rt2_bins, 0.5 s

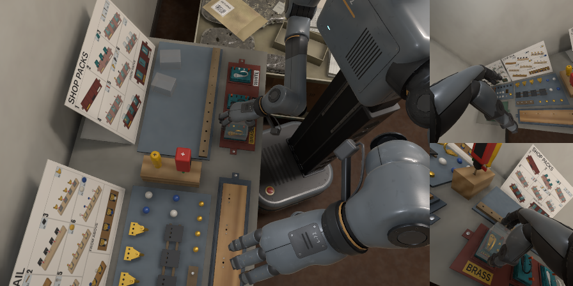R 345 -41 57, 3 0 -100, 89 -45 2, 72, tips 18 1 124, 27 89 125, 6 89 124, -14 43 56. L 500 348 557, 0 0 -100, -100 0 0, 96, tips 17 13 122, 29 -106 123, 6 -107 125, -18 -107 121. Base. Camera 628 347 1097, -17 -32 -93, -94 34 6

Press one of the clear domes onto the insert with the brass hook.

0 128 128 123 128 128 128 105 128 128 128 128 128 128 128 128 128 128 128 128 128 128 128 128 128 128 0 128 128 128 128 128 128 128 128 128 128 128 128 128 128 128
